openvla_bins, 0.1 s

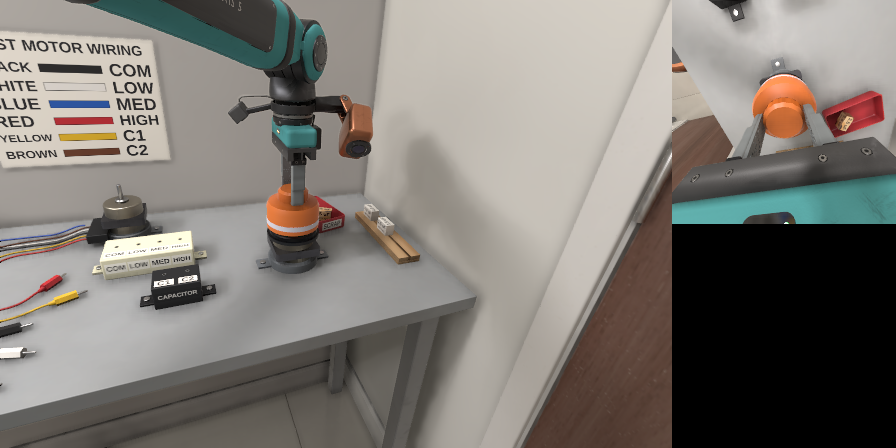R -77 -58 626, -6 89 46, -36 -45 82, 53. Camera 389, 7 -88 -46

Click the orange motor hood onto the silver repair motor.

128 131 130 128 128 128 99
